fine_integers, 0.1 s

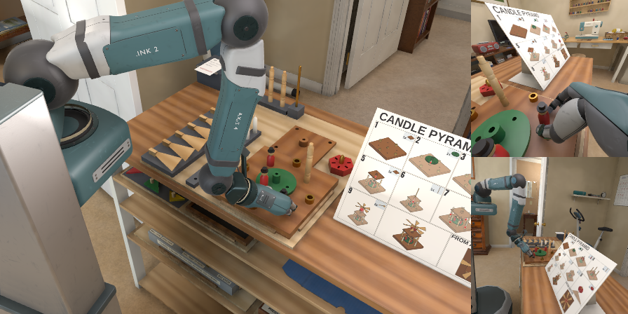R 358 -347 49, 67 -3 -74, -16 -98 -11, 16, tips 16 26 124, 15 68 125, 7 45 70. Base. Camera -418 -545 843, 72 30 -63, 38 -92 -1
35751,-34733,4913,-28747,2870,-11155,1576,1565,2568,12409,1523,6836,12521,655,4452,6967,0,0,0

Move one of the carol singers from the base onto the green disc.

35756,-34730,4914,-28763,2888,-11146,1613,1467,2479,12409,1487,6855,12519,573,4334,7323,1,0,4
